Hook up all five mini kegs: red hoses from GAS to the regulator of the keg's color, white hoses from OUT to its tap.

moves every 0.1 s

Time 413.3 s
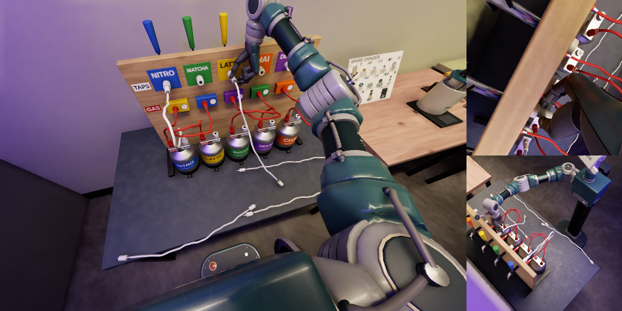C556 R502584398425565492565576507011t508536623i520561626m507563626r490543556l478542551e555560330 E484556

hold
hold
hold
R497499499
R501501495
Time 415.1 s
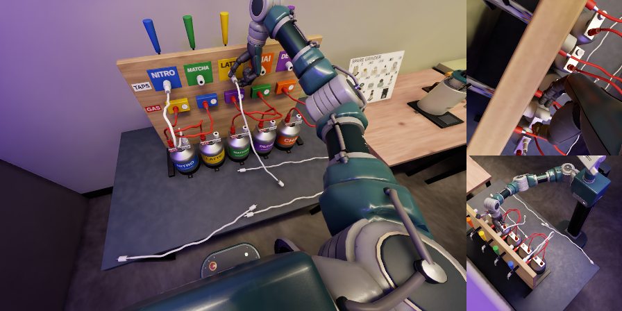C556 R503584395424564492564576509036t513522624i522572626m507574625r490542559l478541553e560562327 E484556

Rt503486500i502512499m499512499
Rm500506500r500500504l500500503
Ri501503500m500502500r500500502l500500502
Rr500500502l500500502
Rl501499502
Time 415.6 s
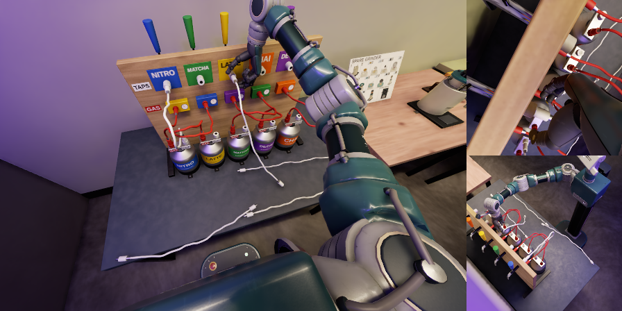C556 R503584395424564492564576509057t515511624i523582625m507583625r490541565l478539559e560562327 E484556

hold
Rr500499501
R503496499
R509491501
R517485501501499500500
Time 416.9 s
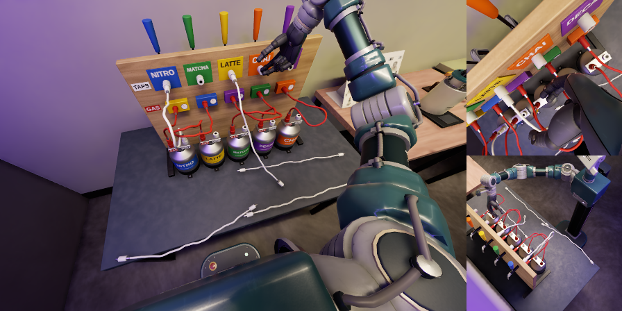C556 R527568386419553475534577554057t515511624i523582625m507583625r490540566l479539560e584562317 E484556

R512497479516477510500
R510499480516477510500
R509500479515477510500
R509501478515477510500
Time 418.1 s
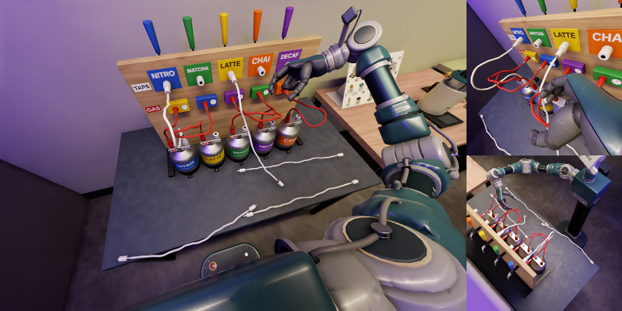C556 R538575356444558440434513574057t515511624i523582625m507583625r490540566l479539560e603576295 E484556

R504515475518478507500
R502517475518478507500
R501520476518478507500
R501522477519478507500
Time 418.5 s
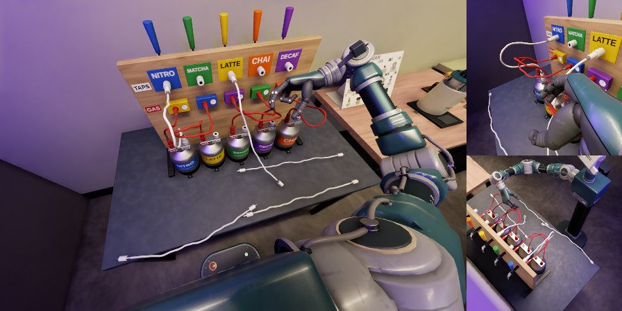C556 R540583346457569441413488548057t515511624i523582625m507583625r490540566l479539560e604581291 E484556

R501524477520478507500
R501525478520479506500
R501527479520480506500
R501529479520480506500e502511489
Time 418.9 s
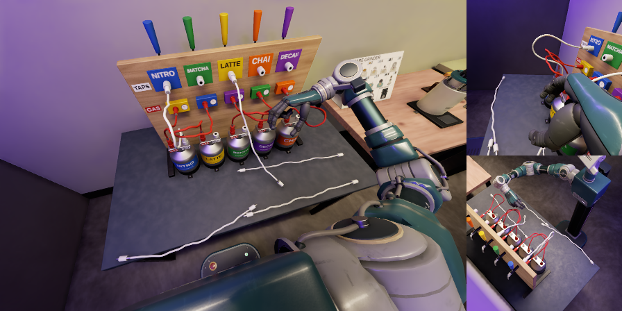C556 R541596338467582453406469513057t515511624i523582625m507583625r490540566l479539560e604587287 E484556

R502531479521480506500e503510488
R504532481522480506500e503510486
R505534481522481506500e502511484
R507534481522482506500
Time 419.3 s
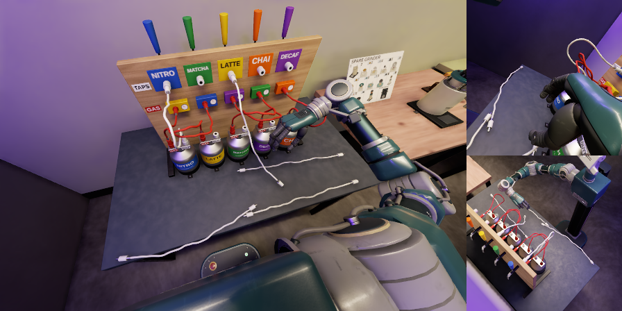C556 R543611330470591472411463474057t515511624i523582625m507583625r490540566l479539560e605592280 E484556

R510536481522482506500
R514537483523482506500
R518538484524483506500
R522539485524484506500
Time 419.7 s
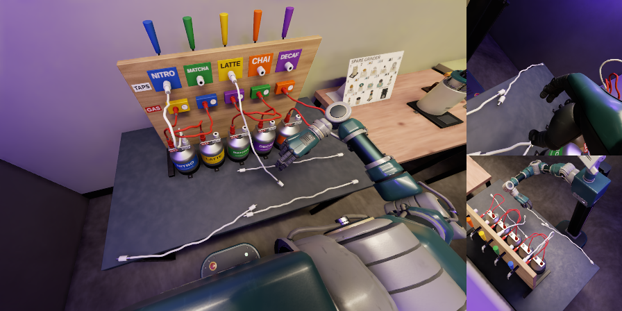C556 R550628324466594497425471441057t515511624i523582625m507583625r490540566l479539560e607597269 E484556

R525539486524484506500e510498470
R527541488524485506500e510496470
R528543492523486506500
R523546496520488505500
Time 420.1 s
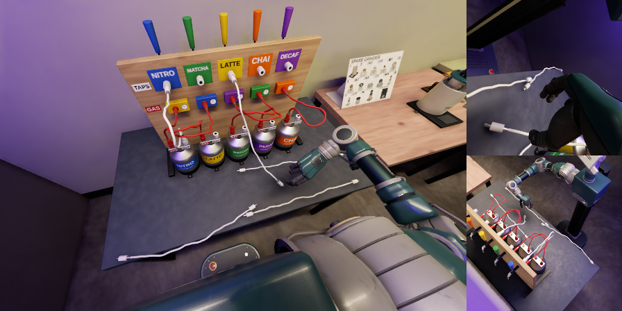C556 R562646321455587520442489419057t515511624i523582625m507583625r490540566l479539560e609598257 E484556

R514548500516491504500
R504545503512494502500
R496537506507496501500
R492528507504498500500
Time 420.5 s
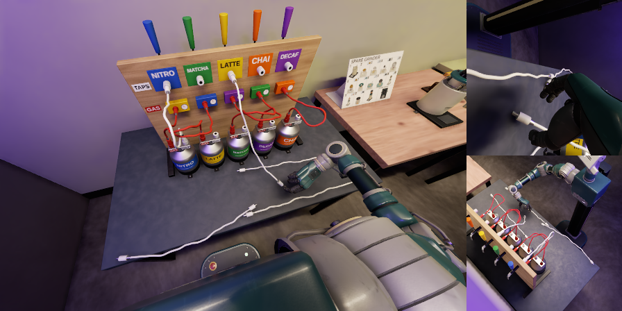C556 R563662323450582529449499414057t515511624i523582625m507583625r490540566l479539560e605605254 E484556

R491520505502499500500
R493511502
hold
R499500500
hold
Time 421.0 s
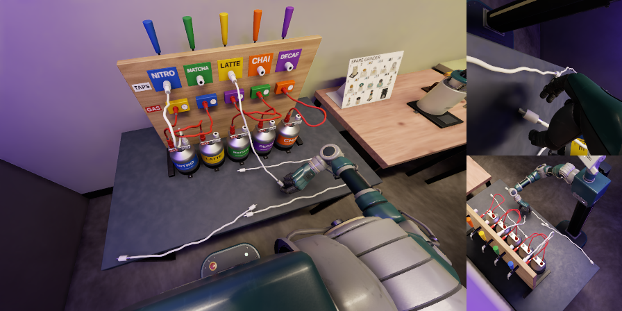C556 R561668325449581530450501413057t515511624i523582625m507583625r490540566l479539560e602609256 E484556

R500499499
hold
R499501499t500503500i500497500m500497500
R495508502501499501500t500509500i500491500m500492500
R491514504502499503500m500491500
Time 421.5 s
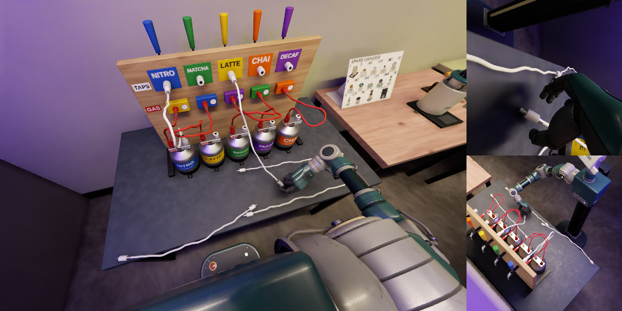C556 R560670326449581530450501413051t515514624i523579625m507580625r490540566l479539560e601609257 E484556

R490514504502500502500t501511499i500496500m500496499r500500499l500500499
R492510503t500500501i500499500m500499500r500501500l500501500
R496505501t500502500i500496500m500496500l500500501
R498501500t499502500r500500501l500500501
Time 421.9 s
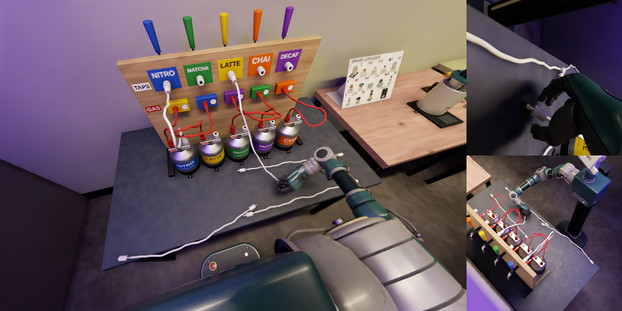C556 R557675327447579531450501413039t515520624i523574625m507574625r490541566l478539559e598612258 E484556

Rt500503500i500499500m500499500
Rt501518496i500493498m499493498r500500498l501500498
Rt500501500i500499500m500499500r500500499l501500500
Rt500506499i500496500m500496500l501500499
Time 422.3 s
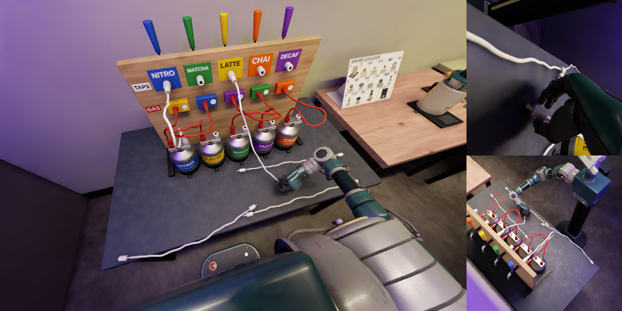C556 R557675327447579531450501413021t516531623i523568624m506568624r490540565l479539559e598612258 E484556

Rt499492502i500503501m500502501r500500501l500500501
Rt500495501
hold
Rt500502500i500498500m500498500
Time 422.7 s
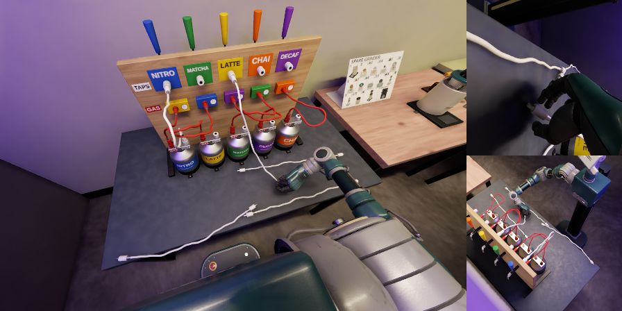C556 R557675327447579531450501413031t515524624i523570625m506570625r490540566l479539560e598612258 E484556

R499500499t500509500i500492500m500492500
R498500498t500512500i500489500m500489500
Rt500507500m500493500
Rt501508498i500497499m500497499r500500499l500500499
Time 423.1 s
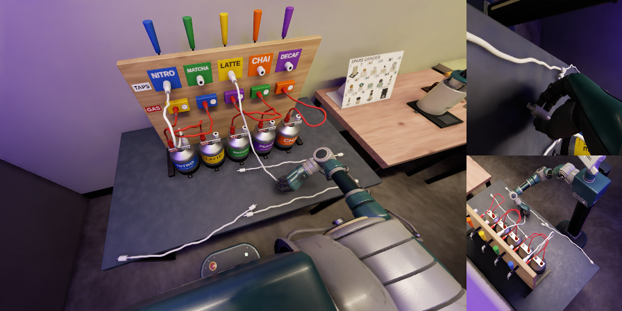C556 R557675327447579531450501413015t515532625i524562626m506562626r490540566l479539560e598613258 E484556

Rt503523490i498491496m499491495r500500497l501500497
Rt505536481i497485493m499484491
Rt504535482i497482493m499483491r500500497
Rt504535482i498479492m499481490r500500497l501500497
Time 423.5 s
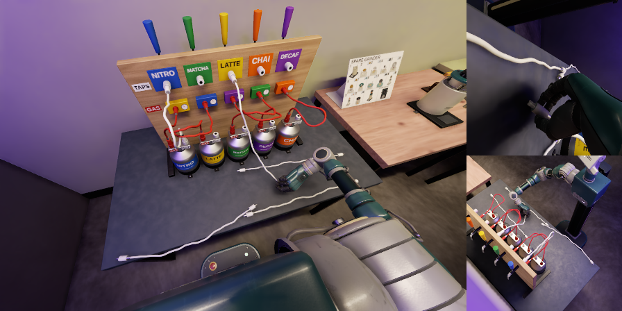C556 R557675327447579531450501413011t516536623i522563625m506562625r490540563l479539557e598613258 E484556

hold
Rt504534482r500500497
Rr500500497l500500498
hold
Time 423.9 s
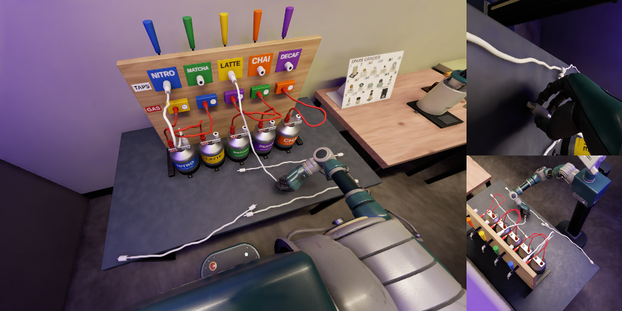C556 R557675327447579531450501413010t516536623i525562625m501559624r490540560l479539554e598613258 E484556

hold
Rt503533483m504484492r500501498l500501498
R500497499
R501492498t502532484m504484492
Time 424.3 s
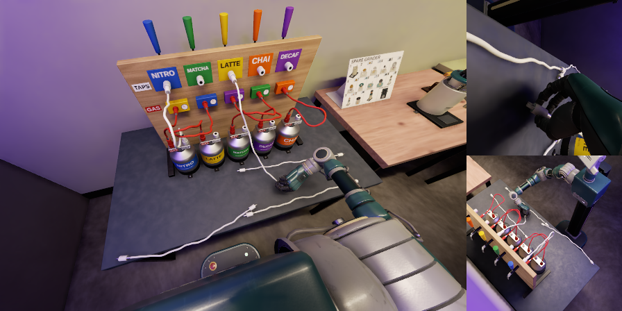C556 R557674327447579531450501413010t516536623i526562625m503560624r490541557l479540552e598612258 E484556

R501486498t502529487i495482493m503485493r499501499l500501499
R499480498t500521492i495486495m502489495
R493476500501502498500t500520492i495488495m500489495r500501499l500501499
R485473503502506495500t500520492i497489496m499490495r500502499
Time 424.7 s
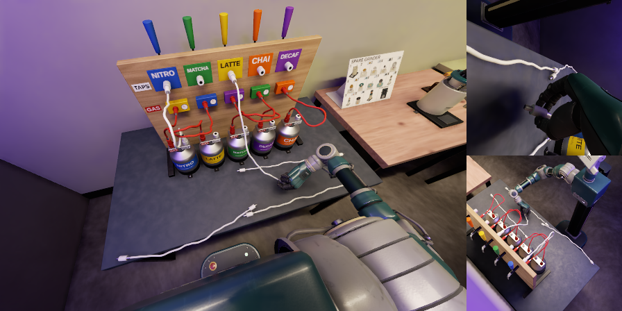C556 R556667327449580532449502414011t515535624i524560625m506561625r490541556l478541551e601610256 E484556

R478473505502509493500t501520492i498490496l500501500
R474475505503512490500t502522491i498489496m500488495
R473478506504515487500t504527488i497486494m500485493
R473481506504518486500t505531485i497484493m500482491
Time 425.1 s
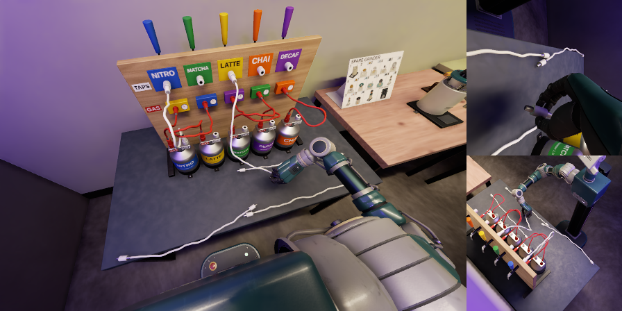C556 R547656330469585543436515424011t514535623i524560625m506562625r490543556l478542551e603608255 E484556

R472482506505519486500t505533484i497483493
R471484506506519485500
R470485506506520485500
R468486506506520486500
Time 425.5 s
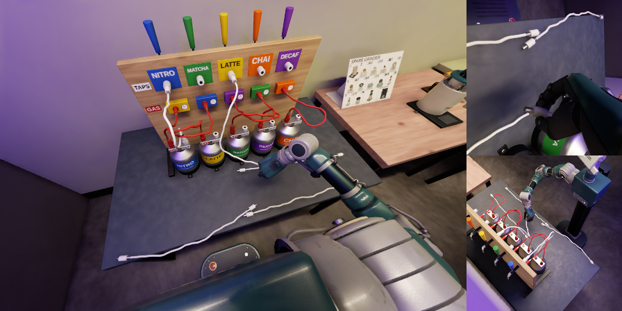C556 R536649334503584554423537447011t513535623i524559624m508562625r490543556l478542551e600610261 E484556

R467486507506520487500t506532484i497485493
R465487508507520487500
R463489508508521487500t506528487i497487495m497484493
R460490507510521488500t506529487m497484492e444525529
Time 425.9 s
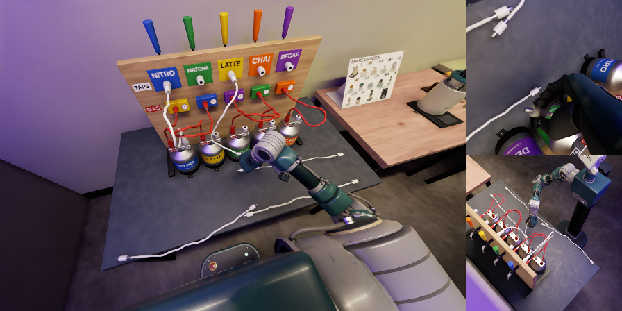C556 R522644337536574556421557476011t513535623i525559624m508562625r490543556l478542551e583620275 E484556

R456493507512520489500t507530486i496486495m498483492e440522524
R452497506514519491500i497485494m499483491
R449501505516517494500
R447505503518513497500
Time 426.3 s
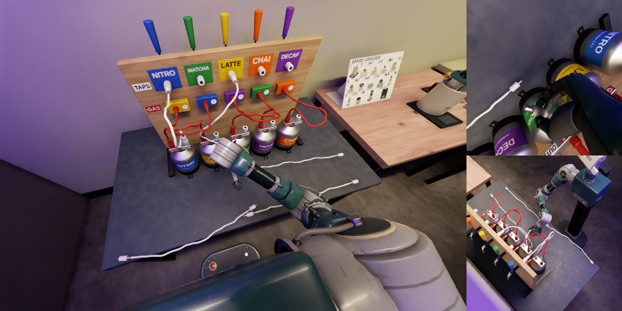C556 R503642341562556555428568511011t515535623i524560625m506562625r490543556l478542551e557628284 E484556

R448508503521508501500
R451508504523502506500
R461504506521498508500
R473498509517495508500
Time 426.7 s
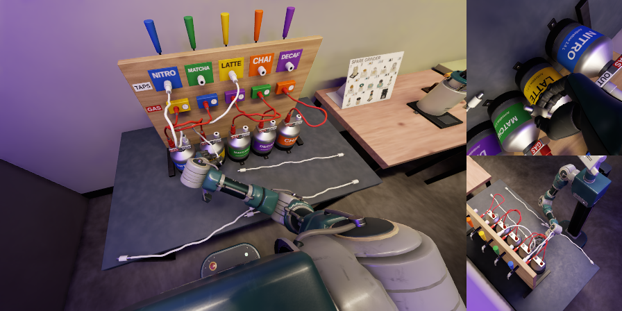C556 R483644344563541566426557535011t515535623i524560625m506561624r490543556l478542551e544630283 E484556

R485491512516492509500
R493485515517490511500
R498482516517488512500
R501482514517487512500i496484493
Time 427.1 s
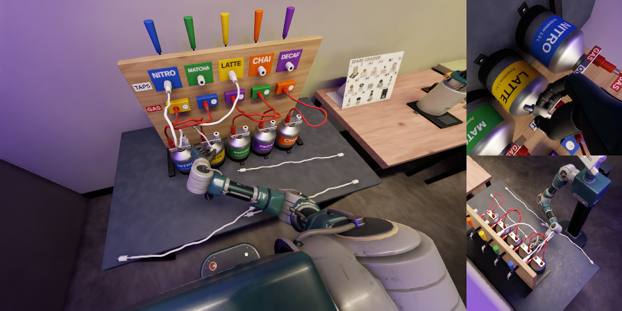C556 R478639350550533581415538537011t515535623i524560625m506561624r490543556l478542551e552629284 E484556

R504482513517486512500
R506481514517485512500
R507481514516485511500t504532485i497483493m500484493
R507481515514486510500t504533484i498482492
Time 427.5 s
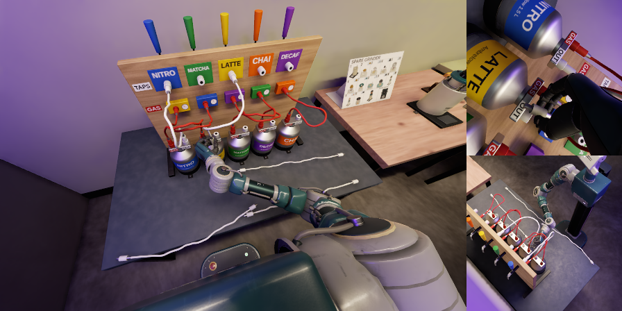C556 R479630358523515596403511522011t516535624i523561625m506560624r490543556l478542551e569624283 E484556

R507481516511489508500
R506483516508491506500
R505488514506494504500t503532485m498485493
R504495513
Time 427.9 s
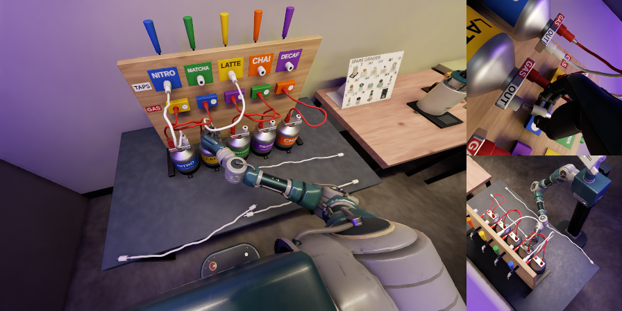C556 R481622365509503600400500509010t516535624i525560625m507561624r490543556l478542551e576620283 E484556

R502500509501499500500t503531485i495484493m499485493
hold
hold
hold
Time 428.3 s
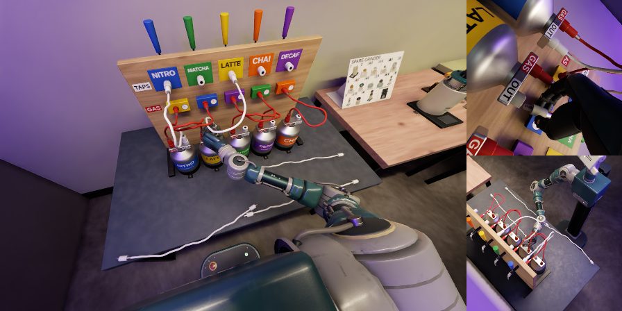C556 R482623368508502600400499508011t515535623i522561625m506561624r490543556l478542551e577619284 E484556

hold
hold
R499500499500500505500
R500499499500500510500e497508489
R500499498499500512500
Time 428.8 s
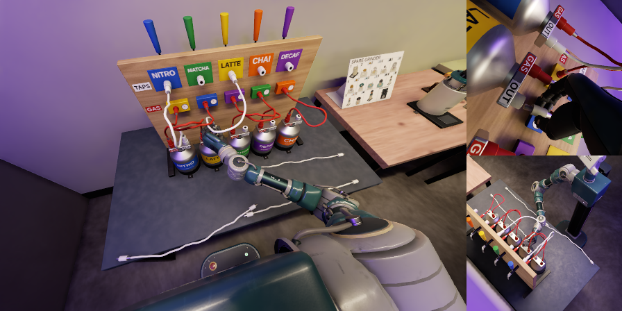C556 R482623368508503600401492508011t515535623i522561625m506561624r490543556l478542551e576621281 E484556

R500499499500500511500
R500503498500500506500
R499505498500500502500
R500506499
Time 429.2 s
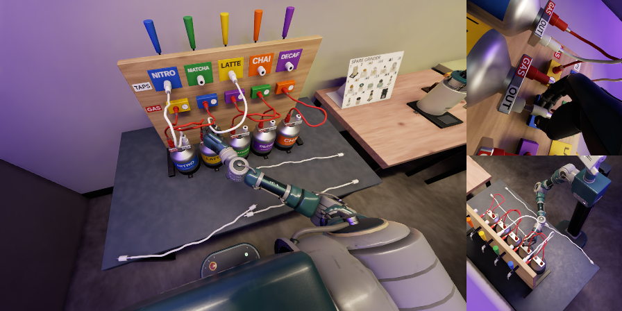C556 R482623367507504600402482508011t515535623i522561625m506561624r490543556l478542551e574625277 E484556

R499506499
R499503499
hold
hold
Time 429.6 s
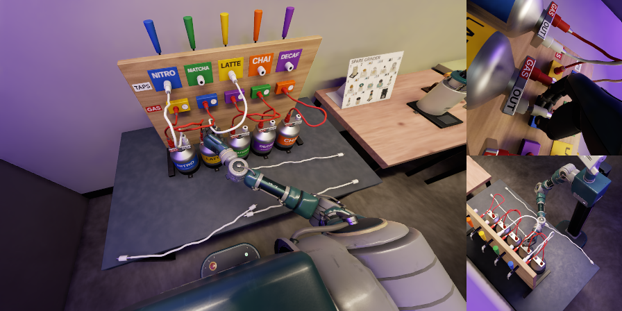C556 R482625368507503600402482508011t515535623i522561625m506561624r490543556l478542551e573625276 E484556

R500504499499500501500
R501507499
R501511499m499483492
R502515499
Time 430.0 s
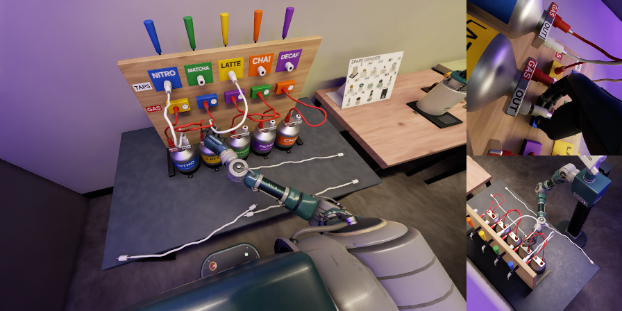C556 R482626368507503600402481508011t514535623i522561625m506562624r490543556l478542551e573626275 E484556

R503515498t505532485i498483493
R503517498
Rt506533483
hold
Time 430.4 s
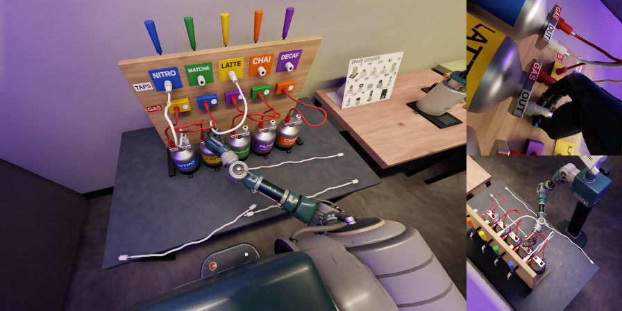C556 R483628368507502600402480507011t513537623i522562625m505564625r490543556l478542551e572627274 E484556

hold
hold
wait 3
R499503499
R497497499
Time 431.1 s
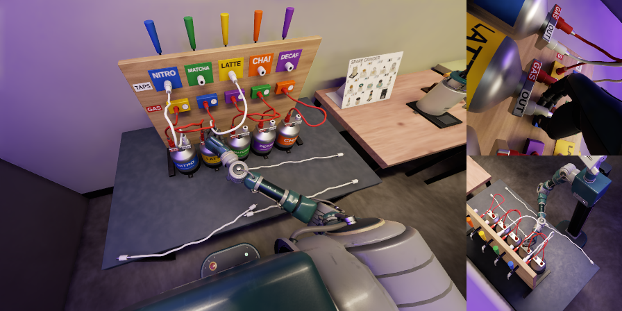C556 R483628368507503600402480508010t513537623i522563625m505563625r490543556l478542551e572627274 E484556

R498496499
R498497499
hold
hold
Rt502517493i500491497m500491496
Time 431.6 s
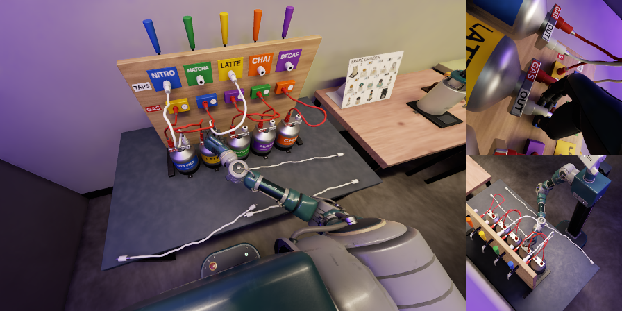C556 R482628367507504600402481508010t515537623i522562625m506563625r490543556l478542551e572627274 E484556

Rt499500500i500500501m500499500
Rt500499500i500501500m500501500
Rt500499500i499502500m500502500
Rt500500499i499503499m500503500
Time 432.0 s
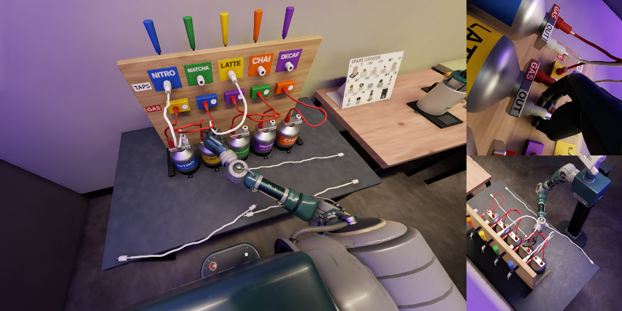C556 R482627367507504600402481508015t515533624i523563625m506563625r490543556l478542551e572626274 E484556

Rt499499499i499503500m500503500
Rt499490500i500509500m500508500r500498504l501498502
Rt499482500i501513500m500513500r500499504l500499502
Rt500484501m500511500r500498507l501498505
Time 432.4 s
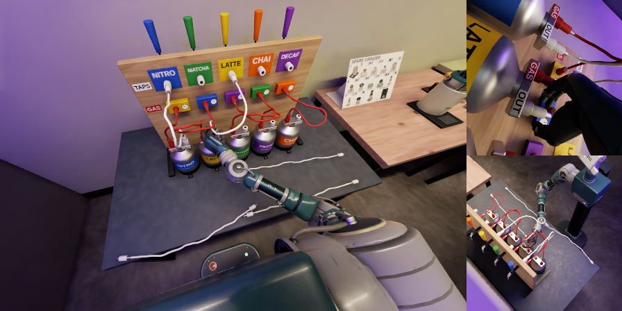C556 R482627368507504600402481508038t515521624i522575625m506574625r490542559l478541553e572626274 E484556

Rt500491501i501505500m500505500l500499503
Rm501502500r500500504l501498504
Rt500501500r500500502l501499503
Rm501502501r500500502
Rl500500502
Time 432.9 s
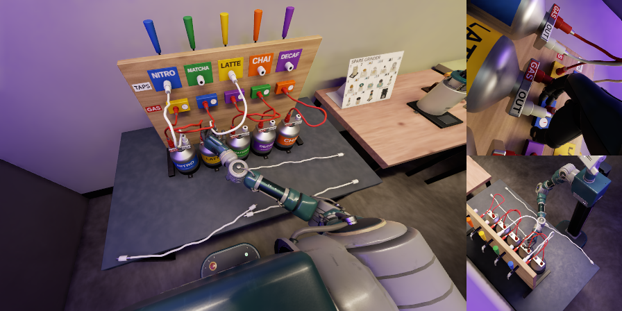C556 R482627368507504600402481508045t515516624i523577625m506576625r490541564l479539558e572626274 E484556

R499500495r500499501
R499499487m500502500
R500500479500501500500m500501500r500500501e506501490
R502503474499502501500m500500499e506502485
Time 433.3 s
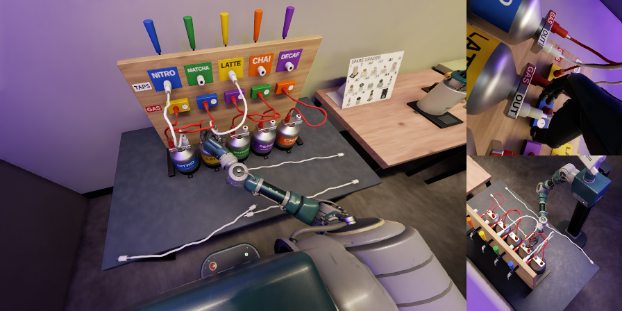C556 R482627363508505600402481508046t515517624i523577625m507579626r490540566l478539559e574627272 E484556

R506507474497504503500e504504479
R510511478495507506500m500499500e500507476
R513515483491510510500e496508475
R514516487487513512500e492509476
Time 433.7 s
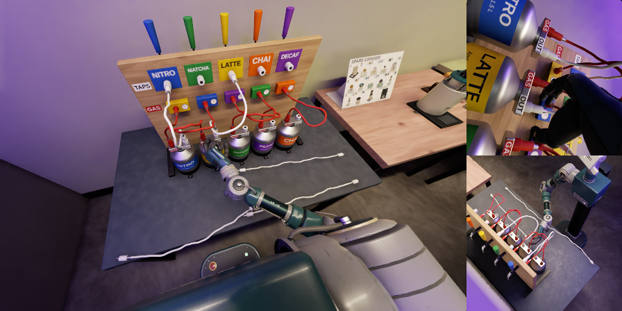C556 R486633353516514598406473520046t515517624i523577625m507578625r490540566l479539559e574629262 E484556

R514516488485514514500e490508477
R514516488483514515500
R515515489482514516500
R514514489482513516500
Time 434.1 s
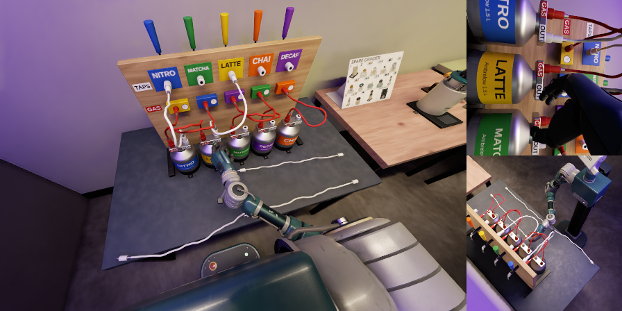C556 R494641348529543585421461547046t515517624i523577625m507577625r490540566l479539559e570633252 E484556

R513514489482513516500
R513513490481512516500
R513513491481512516500
R513513493481511517500e498501495
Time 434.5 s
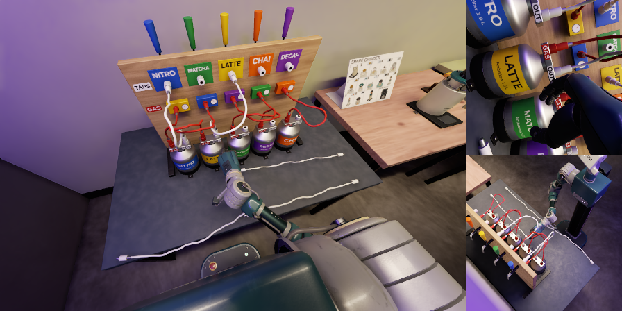C556 R500648343528572563442461571046t515517624i523577625m507577625r490540566l479539559e566634246 E484556

R514514496481511517500e501500499
R515515500481511516500
R515514503481510517500
R514514506481510517500
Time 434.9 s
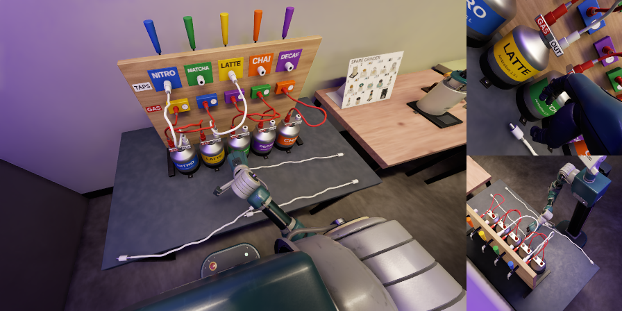C556 R506656342514592536464471589046t515517624i523577625m507577625r490540566l479539559e567634247 E484556

R514514509481510517500
R513514510482509516500
R512515510484508514500
R511516510487506511500
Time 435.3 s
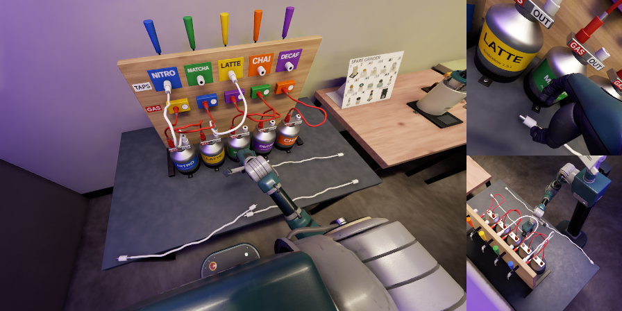C556 R511663345494599509482490598046t515517624i523577625m507577625r490540566l479539559e567634252 E484556

R508516508491504508500
R504515504496503504500
R501510501499501502500
R500504500
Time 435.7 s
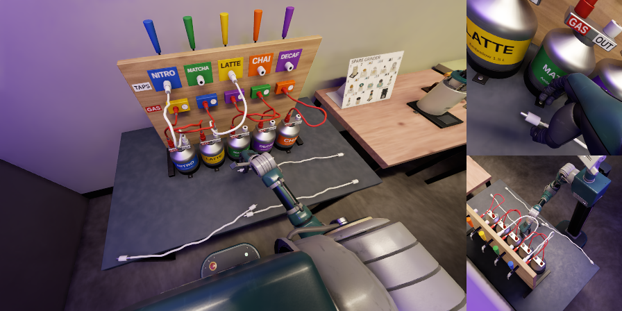C556 R513669347486599501486497599045t515517624i523577625m507577625r490540566l479539559e567633253 E484556

R500501500500500500500
hold
hold
R499506499t500505500i501495500m500494500
